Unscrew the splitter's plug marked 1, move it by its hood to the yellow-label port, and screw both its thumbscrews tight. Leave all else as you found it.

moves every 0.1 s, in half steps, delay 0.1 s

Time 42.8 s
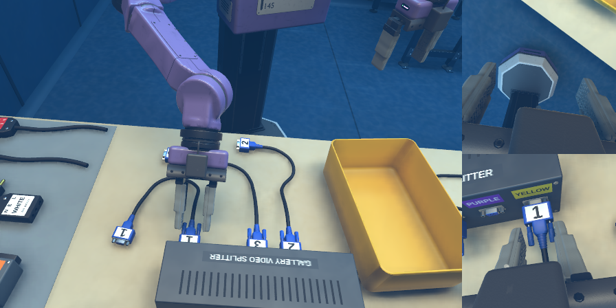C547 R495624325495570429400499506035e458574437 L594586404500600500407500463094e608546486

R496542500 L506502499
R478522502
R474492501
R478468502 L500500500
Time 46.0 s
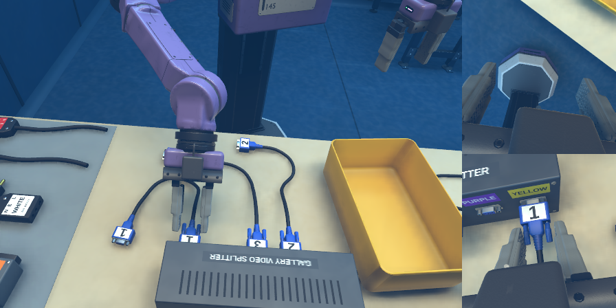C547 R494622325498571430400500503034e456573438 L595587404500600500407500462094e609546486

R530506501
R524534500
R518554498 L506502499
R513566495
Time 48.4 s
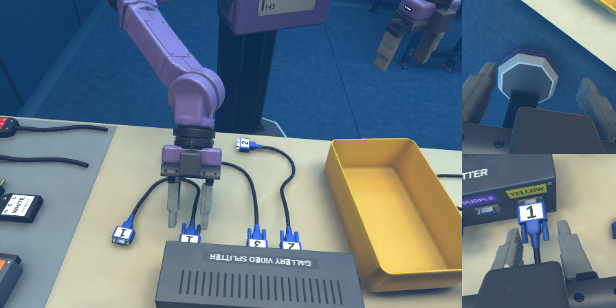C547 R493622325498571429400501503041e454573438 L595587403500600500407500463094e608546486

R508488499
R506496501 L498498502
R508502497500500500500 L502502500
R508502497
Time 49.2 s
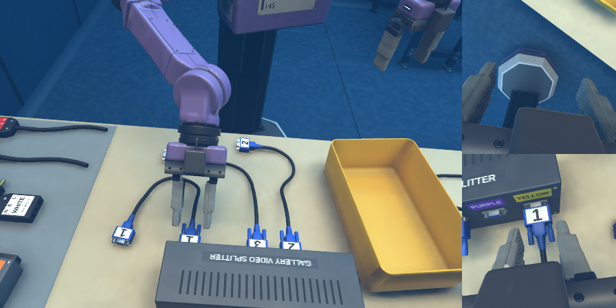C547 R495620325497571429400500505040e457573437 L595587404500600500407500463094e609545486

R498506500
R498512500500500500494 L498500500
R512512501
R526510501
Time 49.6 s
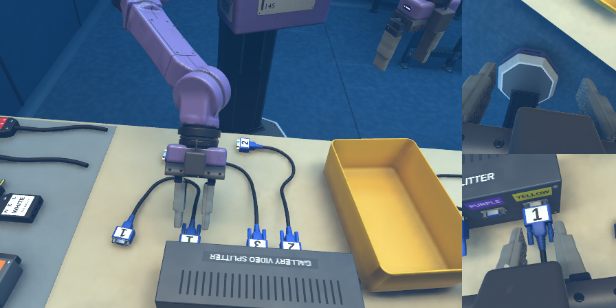C547 R495622325497571429400500505034e457573437 L594587404500600500407500463094e609545486

R528514501
R526526501
R522540502
R520548500 L508502499
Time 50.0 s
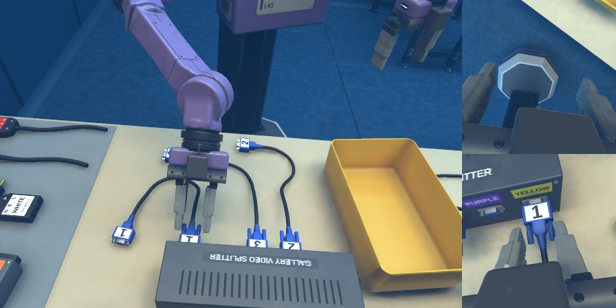C547 R495625325495570429400498506036e458573436 L593586404500600500407500463094e608545486

R494538501
R470522503e473516511
R466494503
R472468503 L500500500
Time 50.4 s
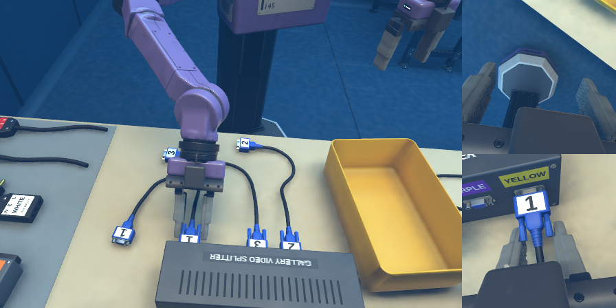C547 R494629325497571429400500504035e456576437 L596587404500600500407500462094e609545486

R478450502 L494498499
R479446504 L490498501
R504458502 L490498501
R528478501
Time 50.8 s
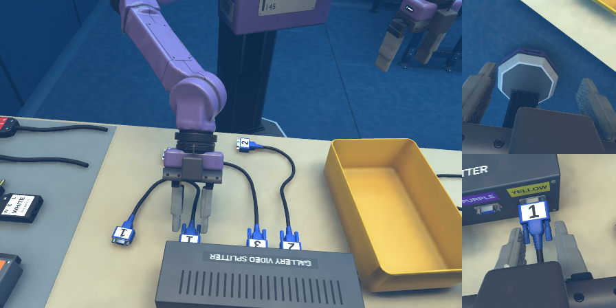C547 R494623325498571430400500503035e455574438 L595587404500600500407500462094e608546486

R532502499
R526528499 L500498502
R522544498 L508502501
R518546498 L512502501
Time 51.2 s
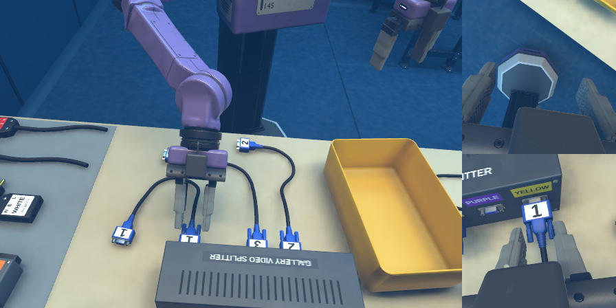C547 R495625325495570429400499506035e458573437 L593586404500600500407500463094e608546485

R494536499
R468522501e475518510 L508502499
R466498501e470510515 L506502499
R472472501
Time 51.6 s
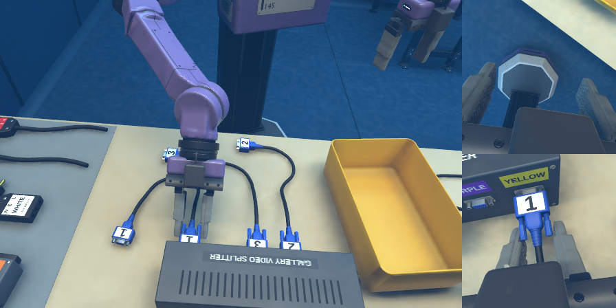C547 R494629325497571429400500504035e456576437 L596587404500600500407500462094e609545486

R474456501 L492498499
R478444502498502500505 L490496501
R490446503 L490496503
R503456508498504498510 L492496503
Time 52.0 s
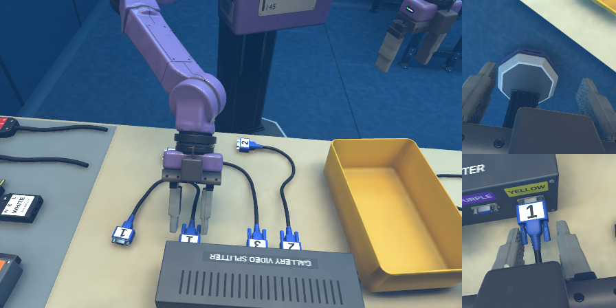C547 R493623325498572430400499502041e455574438 L595587404500600500407500462094e608546486

R508446519
R514442536498502500525 L500500502
R516434556 L506502501
R514432576500500500519 L508500503
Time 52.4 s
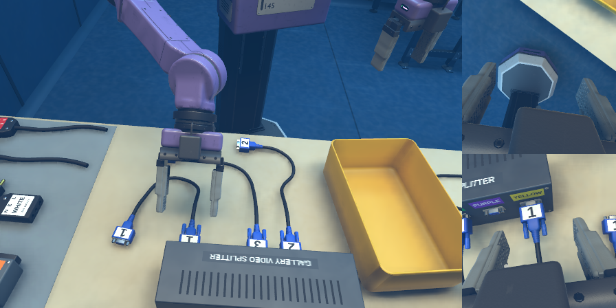C547 R494613331497570429400500505075e451570441 L594587404500600500407500463094e608546485

R509440587
R506454583
R502476557e467506525
hold
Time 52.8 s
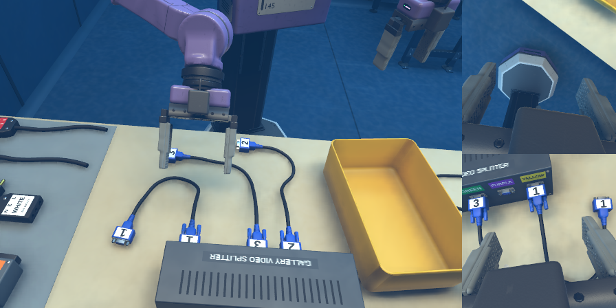C547 R495604344497570429400500504094e443569447 L594586404500600500407500463094e608545486

R499500508 L500502498
hold
hold
R498522462500500500460
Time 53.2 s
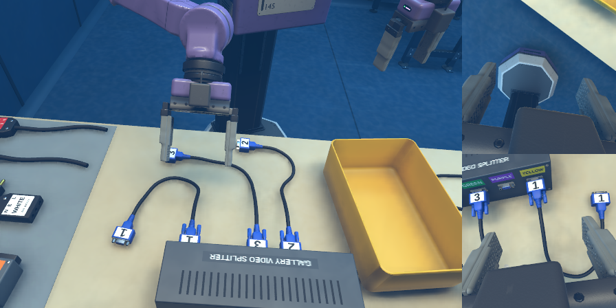C547 R495604345497570429400500504094e442569448 L595587404500600500407500463094e608545486

R496546423500500500460
R496570399500500500460 L500500498
R496574401500498500486
R497564427
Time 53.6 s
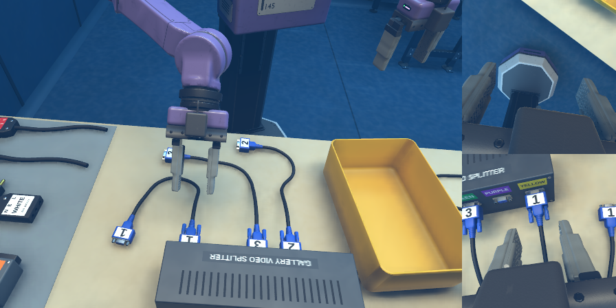C547 R495614331497571430400500504040e452570441 L595587404500600500407500463094e608546486

R498548458
R500530482
R503520492498500502494
R517512496
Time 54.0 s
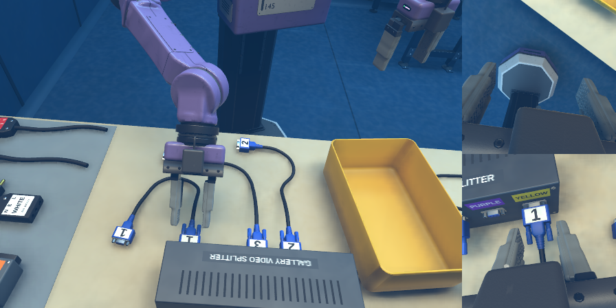C547 R494621325497571430400500504034e457572437 L594586404500600500407500463094e608546486

R528510497e517504492
R528516499e513510493
R524528500
R524544500 L506502499
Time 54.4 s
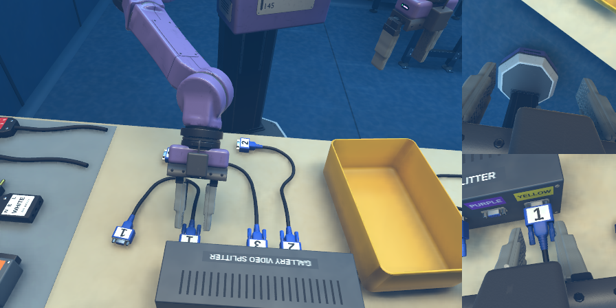C547 R495623325495570429400498506036e458573436 L593586404500600500407500463094e608545486

R520552500
R492544499 L508504497
R466530501502496496500
R462504498
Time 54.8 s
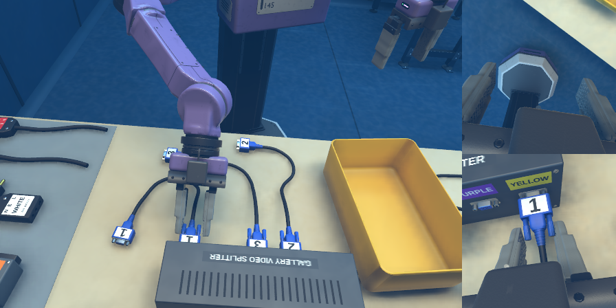C547 R494629325496570429400499504034e457575436 L595587405500600500407500463094e609545486

R470472501 L500500498
R474452503 L494496501
R476442504498504498505 L490496501
R488446503 L490496503
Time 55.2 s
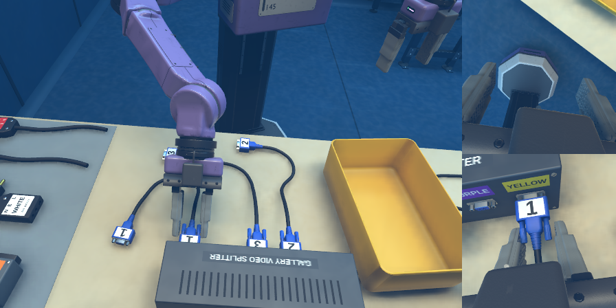C547 R494625325499572430400500502036e455574437 L596587403500600500407500462094e608546486

R500464502 L489496505
R502474502
R498486502498504500500 L495496506
R498492502 L502498504
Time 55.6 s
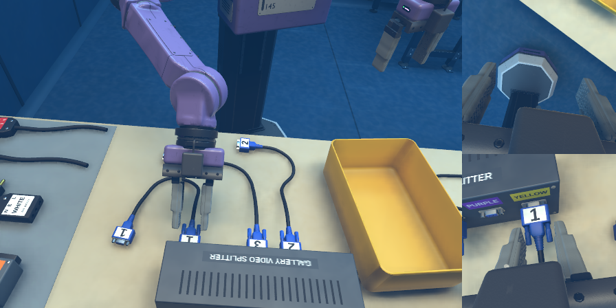C547 R493621325498571429400501504041e456572438 L593587404500600500407500463094e607546485

R504496500 L506500503
hold
R506500497 L504500500
R504500498500498500500
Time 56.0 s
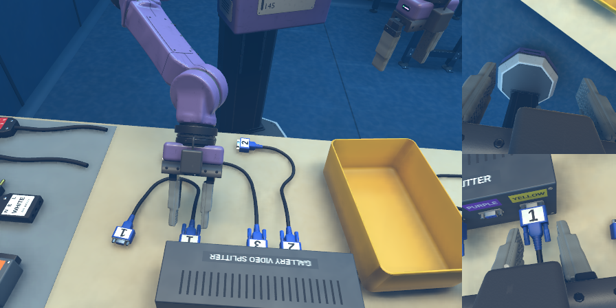C547 R494621325497571429400500505040e456572438 L594587404500600500407500463094e608545486

Re498508500
hold
hold
hold
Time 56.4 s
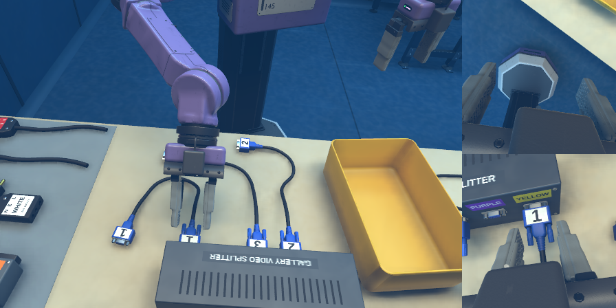C547 R495620325498571429400500504040e456573437 L595587404500600500407500463094e608546486

R498472518500502500510 L498500500
R498444538500502500535
R499424564
R502426583500500500520
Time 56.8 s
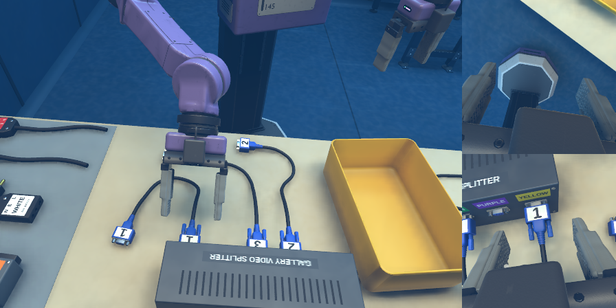C547 R495613330497570429400500504075e452570440 L595587404500600500407500463094e608546486

R503440589
R504456583
R502474555
R501488526
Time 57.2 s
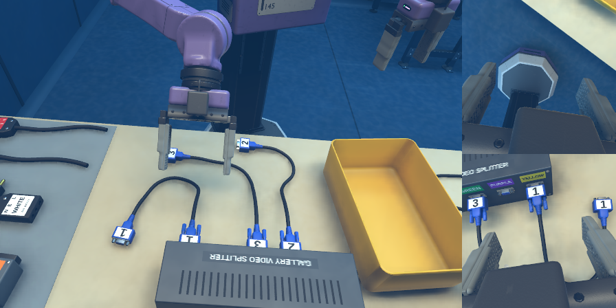C547 R495604345497570429400500504094e443569448 L594586404500600500407500463094e608546486

hold
hold
hold
R500500502
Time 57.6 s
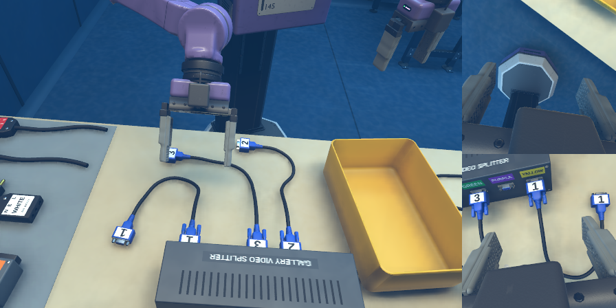C547 R495604345497570429400500504094e442568448 L594587404500600500407500463094e608546486

hold
hold
hold
hold
hold
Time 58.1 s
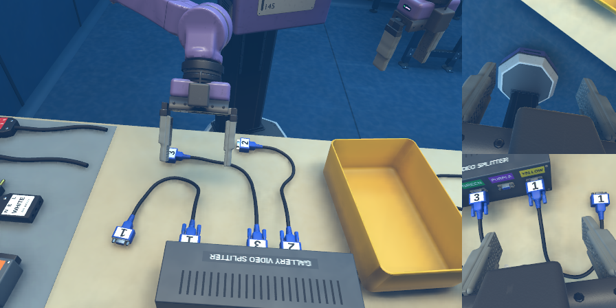C547 R495604345497570429400500504094e442568448 L594587404500600500407500463094e608546486

hold
hold
hold
hold
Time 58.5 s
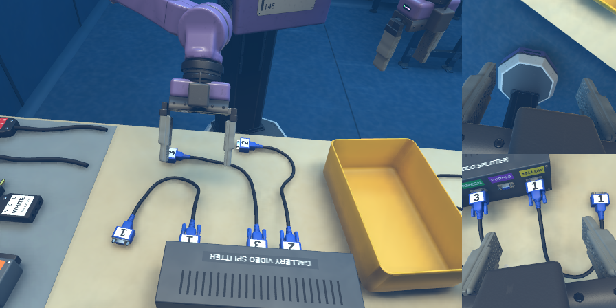C547 R495604345497570429400500504094e442568448 L594587404500600500407500463094e608546486

done
